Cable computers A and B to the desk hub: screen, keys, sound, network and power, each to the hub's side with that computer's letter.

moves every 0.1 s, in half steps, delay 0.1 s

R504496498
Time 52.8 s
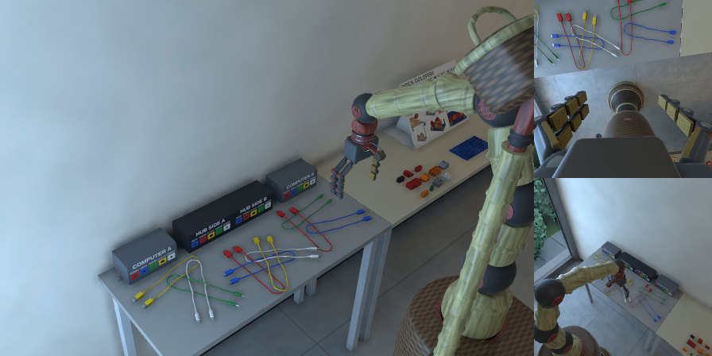C537 R572767587500600499582500557132e629648514

B502502500
B508509500
B517517500
B525526500
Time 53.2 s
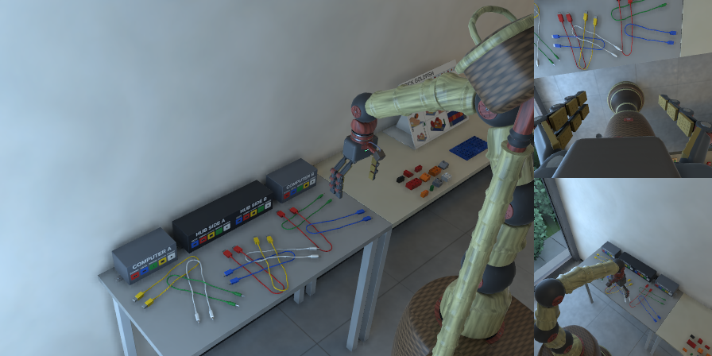C537 R571766587500600499582501557132e627648514

B532533500
R495500498 B537539500
B541542500
B542543499
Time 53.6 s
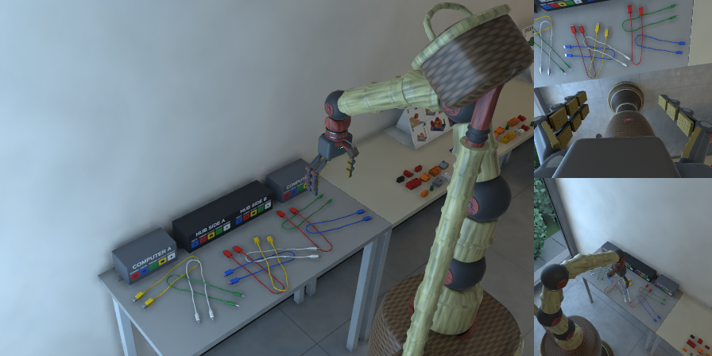C537 R551767591500600499582500557132e610648517

B541542499
B538539500
B533534500
B526527500
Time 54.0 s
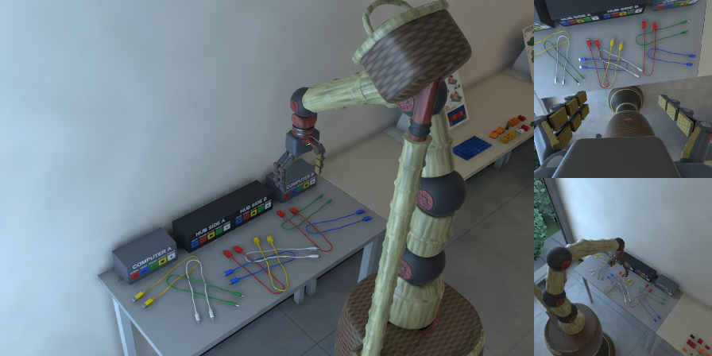C537 R528767594500600499582500557132e587648520

B518519500
B509510500
hold
R506496499
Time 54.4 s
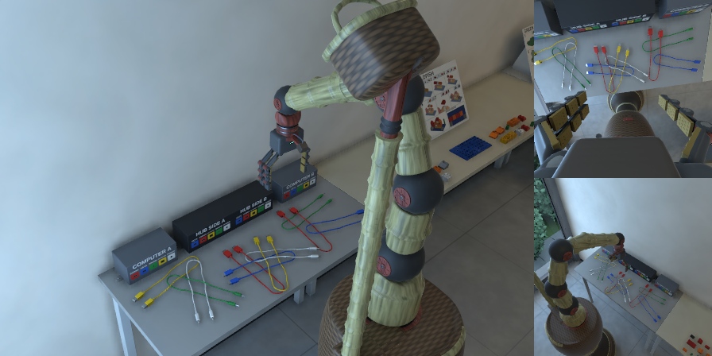C537 R519767596501600499583500556132e576648522

hold
hold
hold
hold
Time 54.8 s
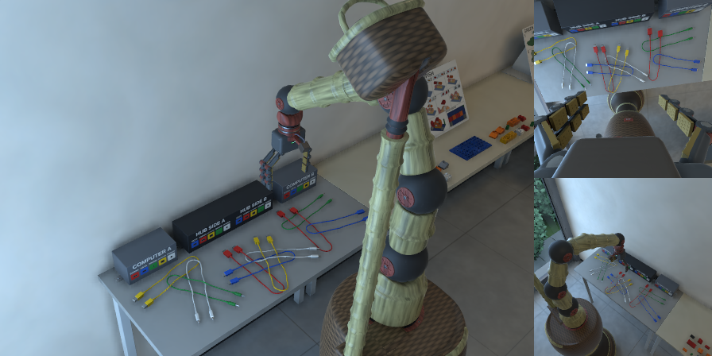C537 R520767596500600499583500556132e576648522

hold
hold
R520510511500510500460
R536526523500520500460
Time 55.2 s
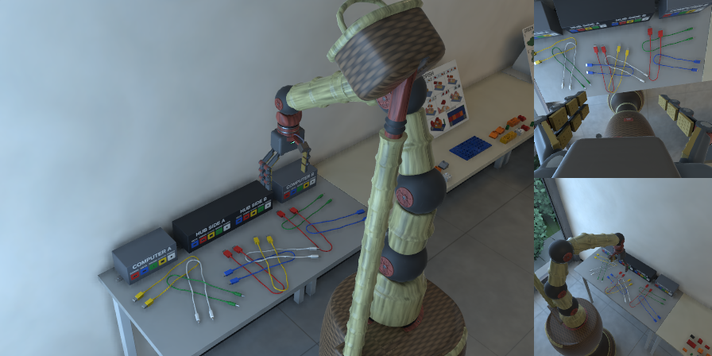C537 R520767596500600499583500556132e576648522

R557542536500530500460
R567546543500536500500
R573550547502538499500
R575552546502540499500
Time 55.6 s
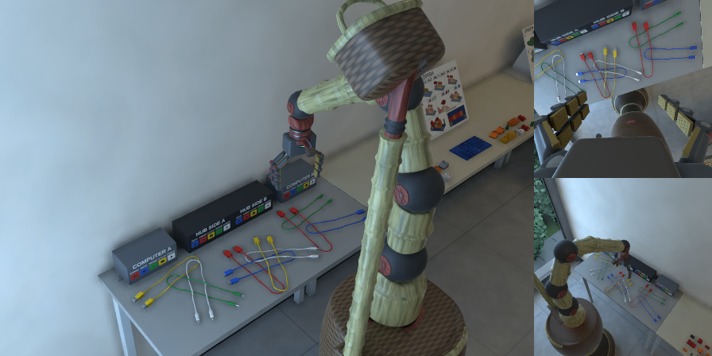C537 R530775603500600498593501537129e576650527

R575552548502540499460
R574552549502540499460
R574554549504540498460
R573554547504540498460
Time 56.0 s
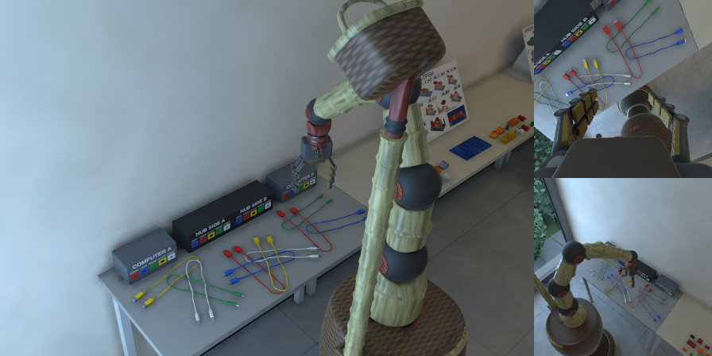C537 R545787613500600498600501510097e576653536

R573552547502540499460
R573552547502540499460
R574552549502540499460
R574552549504540498460
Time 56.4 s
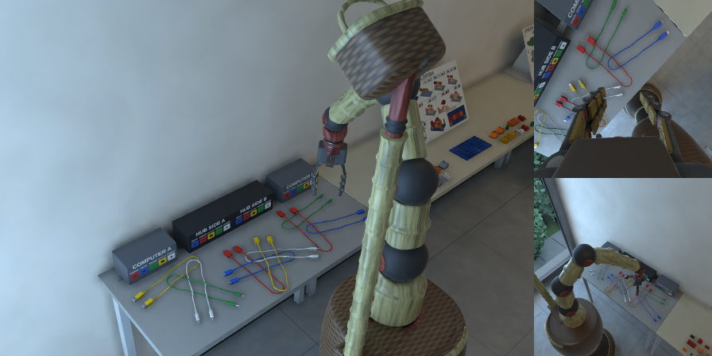C537 R559798623499600499598500481066e578657546

R573554547502540499466
R573554547502540499500
R573552547502540499500
R573552547503540497500
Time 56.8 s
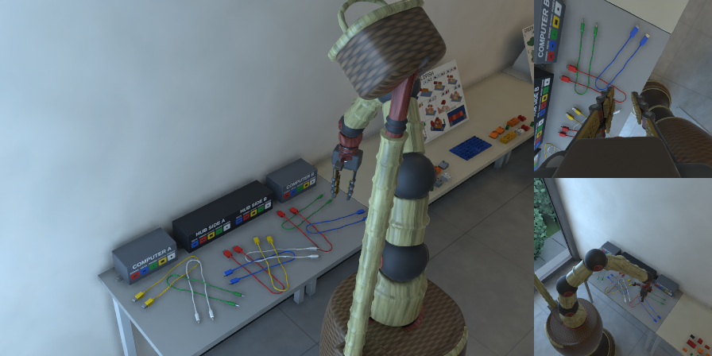C537 R573809633499600499589500455030e582664559

R571552547503542497500
R570554546502542499500
R568556545502540499500
R564560542502540499500
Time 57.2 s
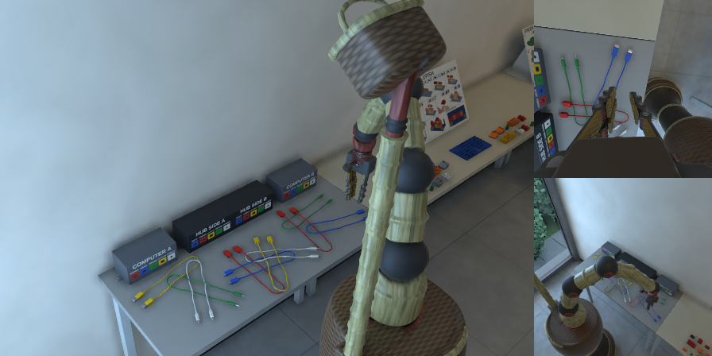C537 R588821642499600499573500431027e588672570

R558562538504538498500
R549562533504536498500
R539554524502530499500
R528542518502524499500
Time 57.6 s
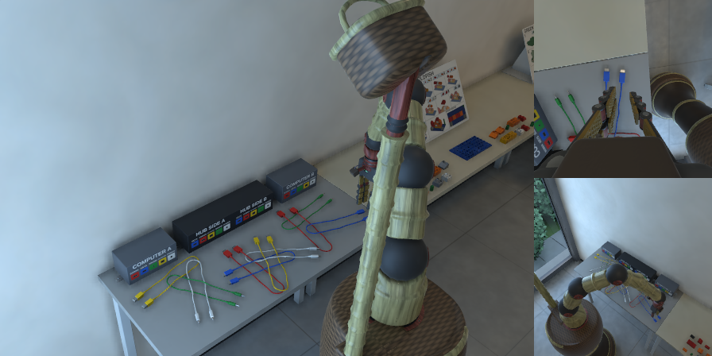C537 R599834650500600499553500415027e594682581

R515520509
R504504500
R499494498502500499500
R498496496
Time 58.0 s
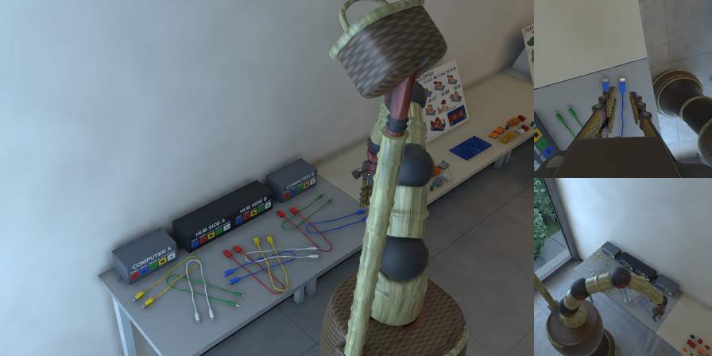C537 R602838652500600500546500411027e596687585

hold
hold
hold
R498494496
hold
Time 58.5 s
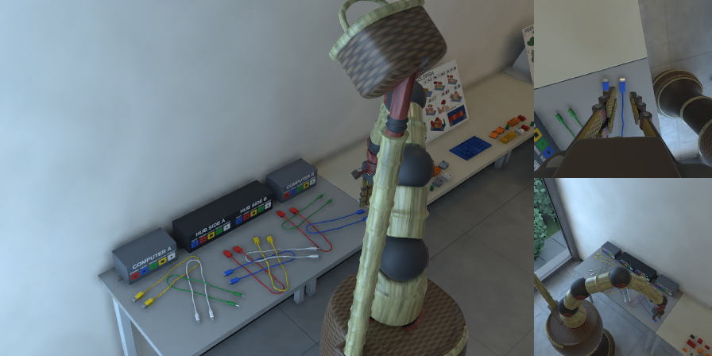C537 R602838652500600500546500411027e596687585

hold
hold
R494514496500502500500
R488534497500504500500
R489556496
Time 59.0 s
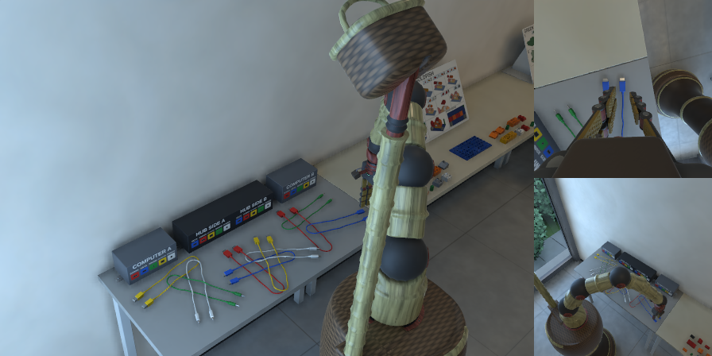C537 R601839652500600500545500411027e596687585

R495560498
R499552498
R499534498
R498514496
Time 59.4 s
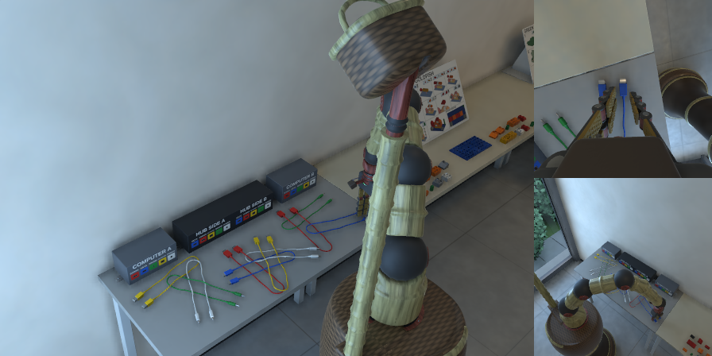C537 R600851652500600499544499410027e596695591

hold
hold
R499500498500500500482
hold
hold
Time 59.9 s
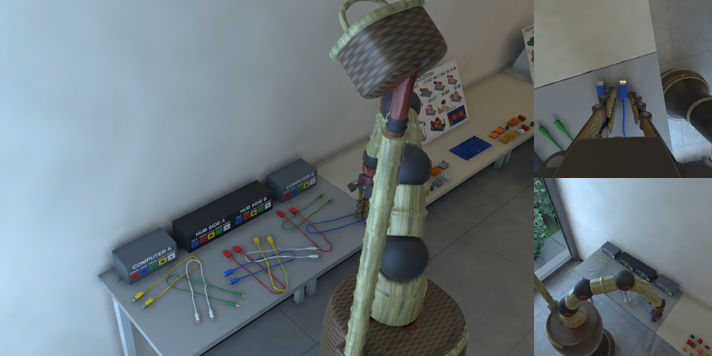C537 R600853652500600500544500410027e596697591

hold
hold
hold
R499498498
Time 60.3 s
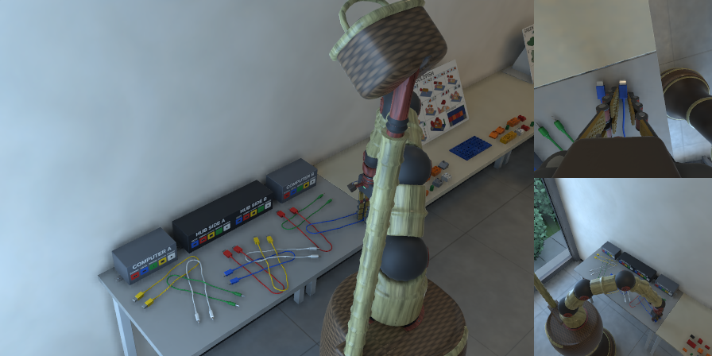C537 R600853651500600499544500410016e596697592

hold
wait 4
R499494498
R499482498e499488507
R499462498e499470507
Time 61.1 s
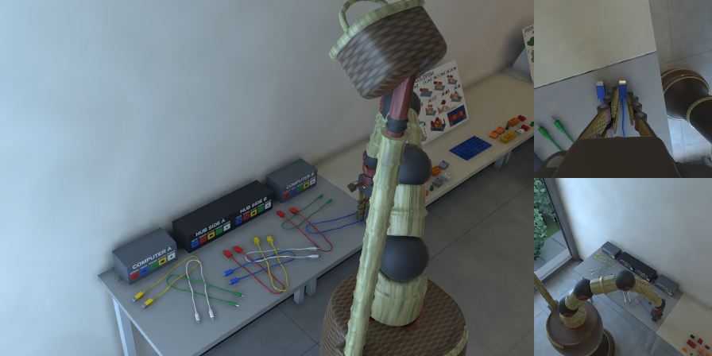C537 R600853652500600500544500410015e596697591

R500444500e498452505
R500438496e498450501
R500438496e497450499
R500444496e498456501
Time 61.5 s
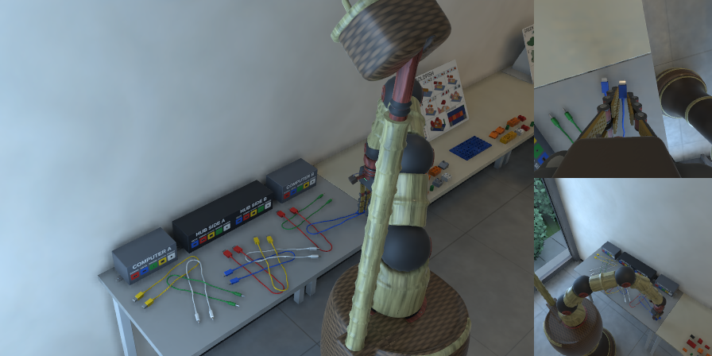C537 R600842652500600500544500410015e596688591

R498452496e498462505
R499456498e499464507
R499464498e499470512
hold
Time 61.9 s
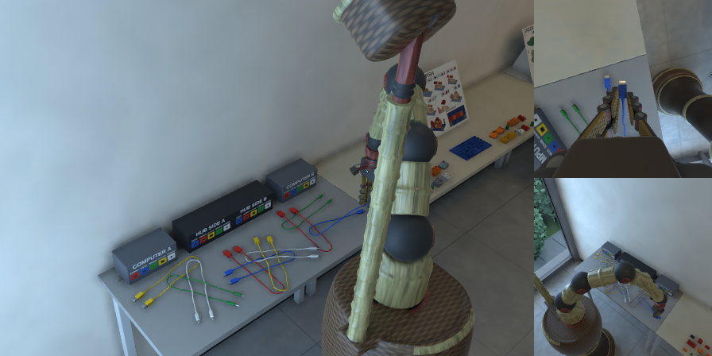C537 R600833652500600500544500410015e596678591

hold
hold
hold
hold
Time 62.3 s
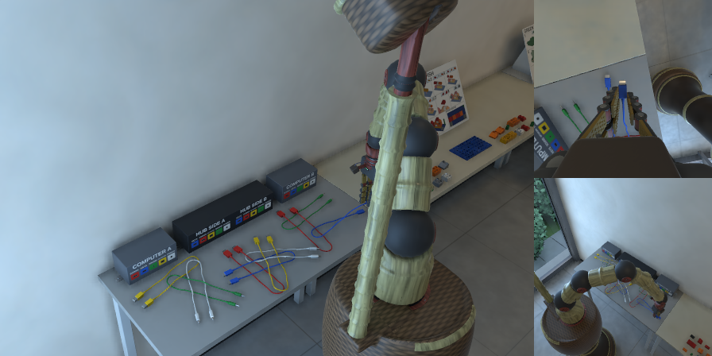C537 R600832652500600500544500410015e596676592

hold
R498472496
R497446499
R500414509
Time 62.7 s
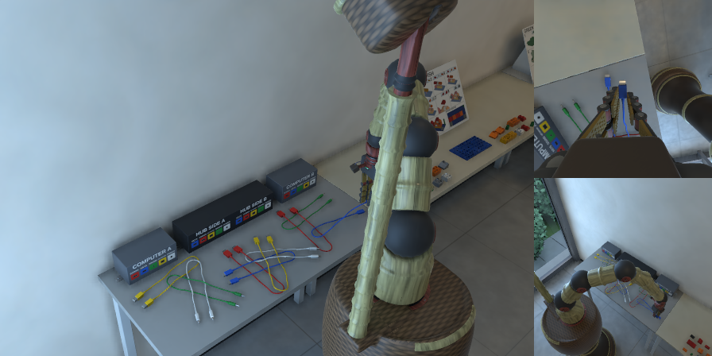C537 R600830651500600500544500410015e596675591

R503400516
R505386522500498500500
R505382517500496500500
R503380512500494500500
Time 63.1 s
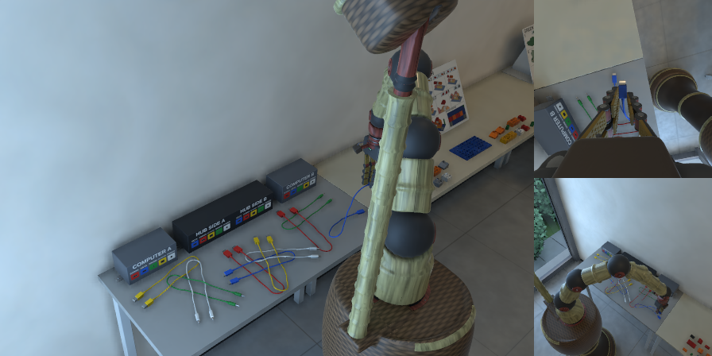C537 R600810655500600500545500411015e595664584

R501380508
R501380508499494498500
R502380510499494498500
R502380510500494500500
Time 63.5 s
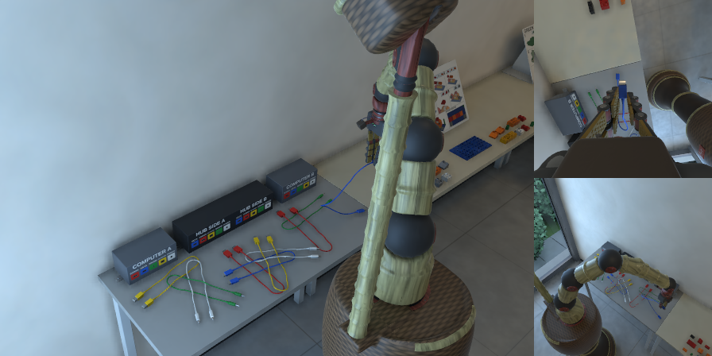C537 R601787657500600501549501413015e595653575

R501382508498494501500
R501380508498494501500
R501380508500494500500
R501380508500496500500
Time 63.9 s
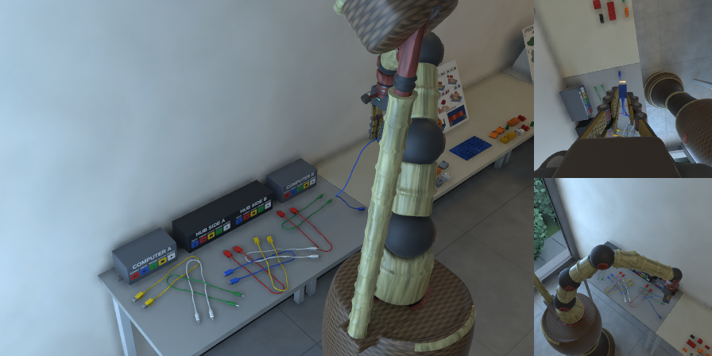C537 R601763660500600500552500415015e595645567

R501382508500494500500
R501382508
R501382508500494500500
R501386508
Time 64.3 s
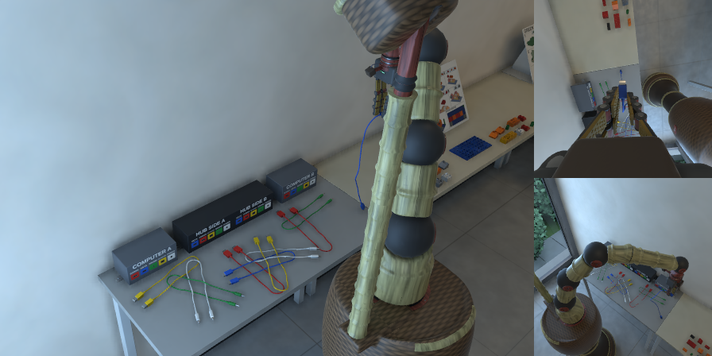C537 R601740662500600501555501416015e594640561

R502396505499494498500
R502414504
R499434503500496500500
R500462500
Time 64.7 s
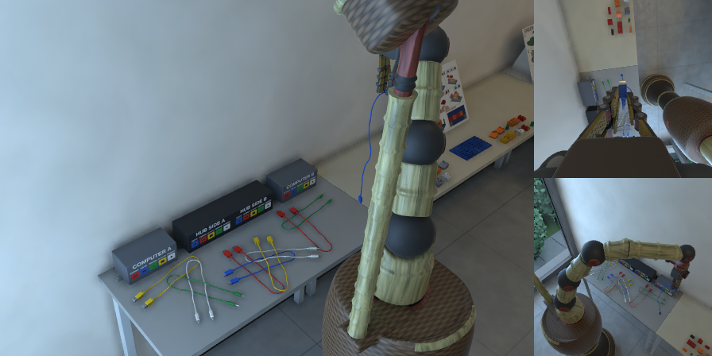C537 R602721664500600501558500418015e594638559

hold
R500498496
hold
hold
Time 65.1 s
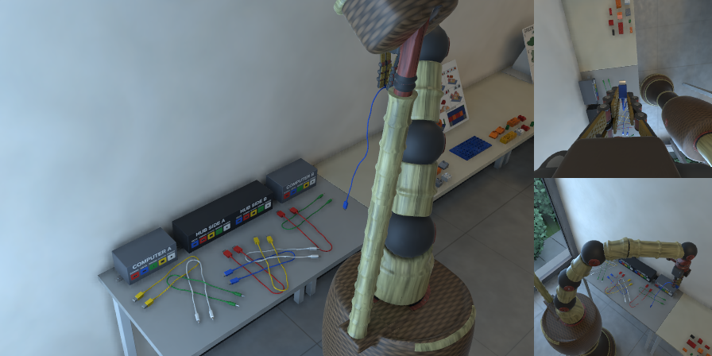C537 R602718665500600501559500419015e594638559

hold
hold
R499496494
hold
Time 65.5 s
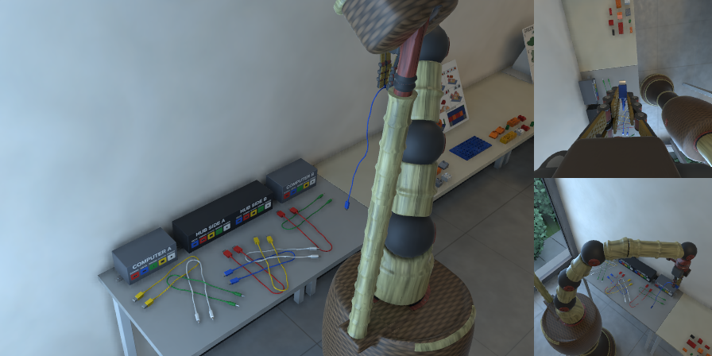C537 R602718664500600501559501419015e594638559

hold
R498496496
hold
hold
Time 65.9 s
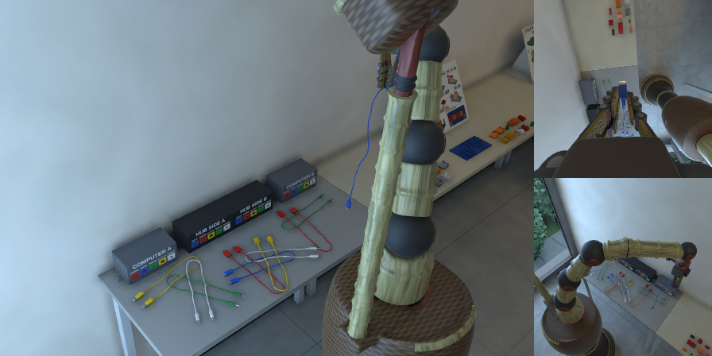C537 R602718664500600501559501419015e594638559

hold
hold
hold
hold
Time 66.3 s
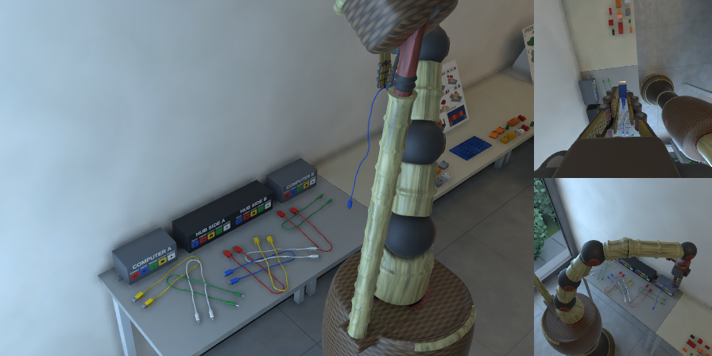C537 R602718664500600501559501419015e594638559

hold
hold
R480496489
R459496481
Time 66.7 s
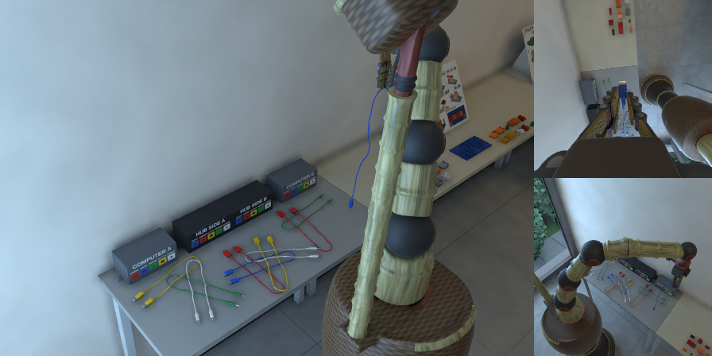C537 R602718664500600501559501419015e594638559

R444496477
R443494475
R446496476
R446496476
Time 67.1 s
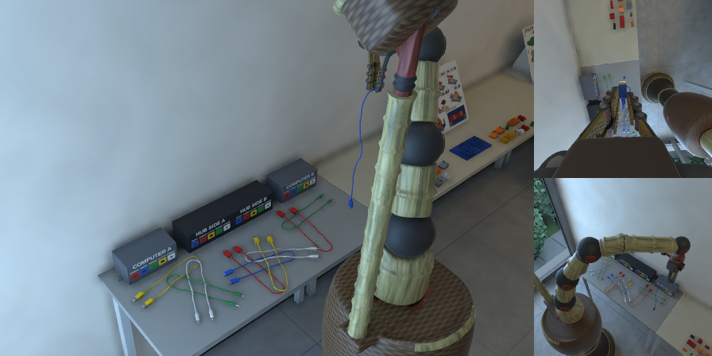C537 R591718660501600501559500419015e591636555

R428496470
R410496463
R395494459
R391496456
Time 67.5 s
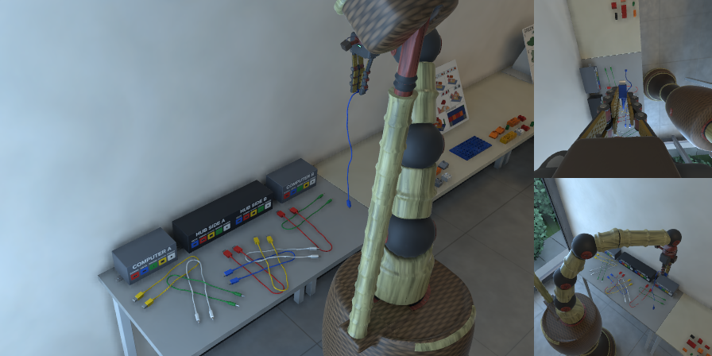C537 R579718656501600501559500419015e586634550

R394496457
R396498458
R397496460
R396496458
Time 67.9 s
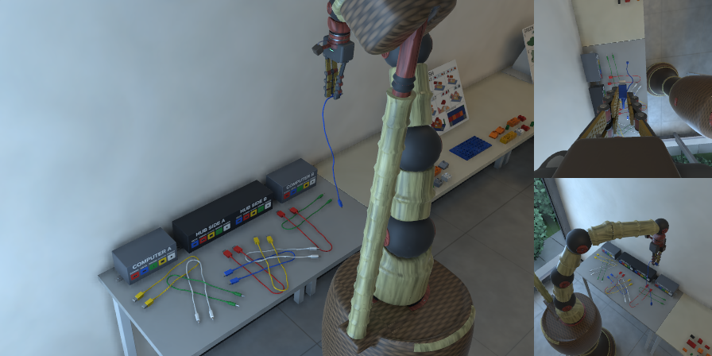C537 R554718647501600501558500419015e580632545

R395496459
R395496459
R395496459499500503500
R396498458
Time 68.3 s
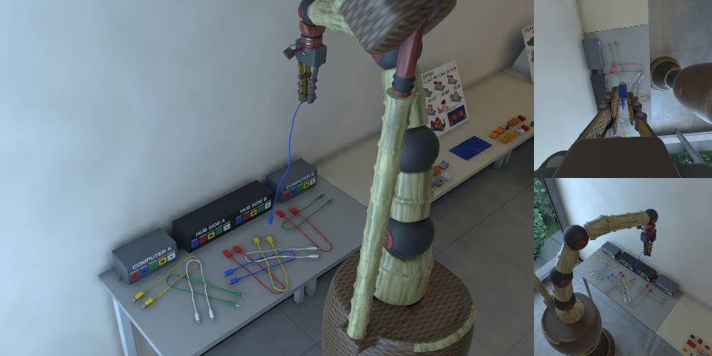C537 R533718639501600501558500419015e574632542

R396498458
R397498460
R397502460
R403508462
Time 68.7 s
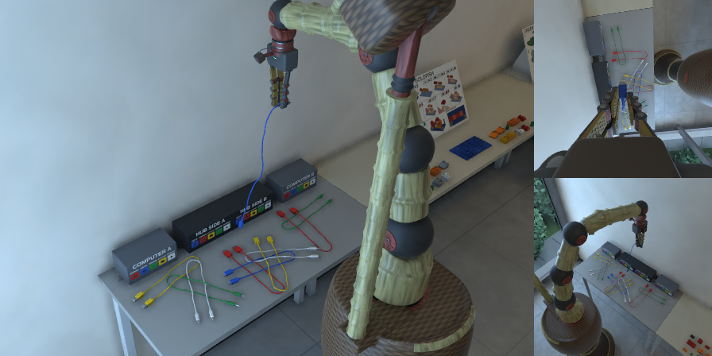C537 R512718631501600500558500419015e567633541

R420518467
R439524474
R450528480
R454532481
